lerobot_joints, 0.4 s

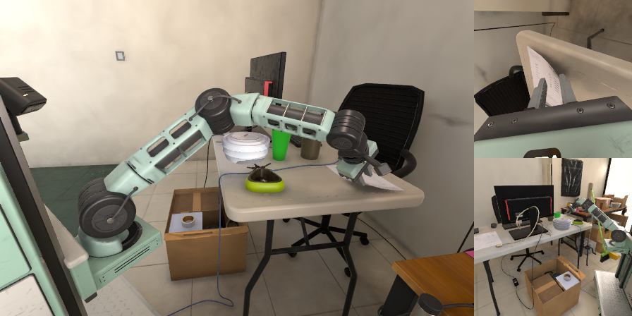R joints 17 53 -67 73 -92 -63 21, 734 -638 791, 63 -27 -73, -67 29 -68, 26. Torso joints 333. Camera 48 -653 1082, 75 54 -38, 59 -81 2
{"j1.pos": 17.5, "j2.pos": 52.9, "j3.pos": -67.3, "j4.pos": 73.1, "j5.pos": -92.2, "j6.pos": -62.9, "j7.pos": 20.6, "grip.pos": 23, "t1.pos": 332.6}

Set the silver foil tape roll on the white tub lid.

{"j1.pos": 13.2, "j2.pos": 46.1, "j3.pos": -71.5, "j4.pos": 78.6, "j5.pos": -97.0, "j6.pos": -65.6, "j7.pos": 19.8, "grip.pos": 23, "t1.pos": 332.7}
